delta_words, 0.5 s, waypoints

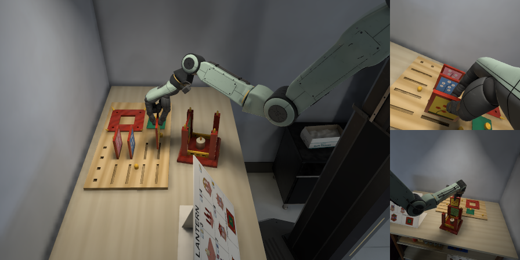R -123 670 813, -5 98 -20, -99 -3 10, 0, tips 19 44 149, 22 66 151, 8 52 79, -13 49 71. Base. Camera 846, 2 66 75, 100 -3 0

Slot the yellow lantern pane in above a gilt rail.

R up 14 tipaway 0 open 1t501508498i501491497m500501498r500501498 B500500500
